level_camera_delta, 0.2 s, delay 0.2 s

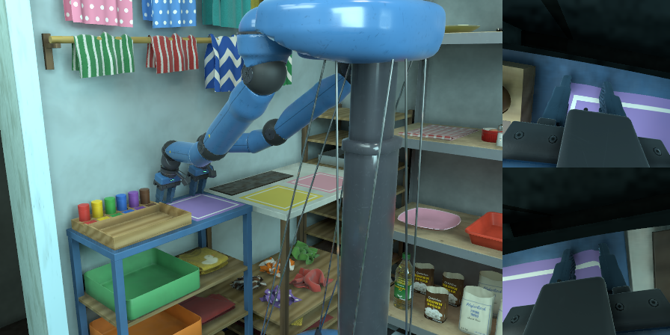R -235 576 1906, -23 95 21, 68 0 73, 35. L -348 576 1785, -23 95 22, 68 0 73, 41. Base. Camera 1323, 0 24 97, 100 1 0

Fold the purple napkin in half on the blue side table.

R497503497500500500484 L504502504499500500480 B500500500
